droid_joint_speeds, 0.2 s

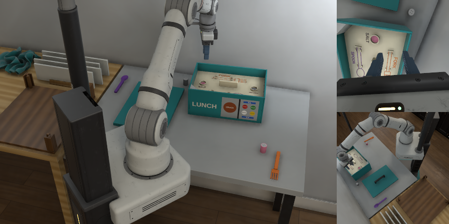R joints -37 47 70 0 63 -111, 593 398 214, 0 0 -100, 53 85 -1, 42. Torso joints 562. Base. Camera -426 -898 1177, 42 67 -62, 84 -54 -1

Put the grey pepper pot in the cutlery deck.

[-0.37, 0.45, -0.54, 0.00, 0.09, -0.17, 0.62, 0.000, 0.000, 0.000, 0.00]
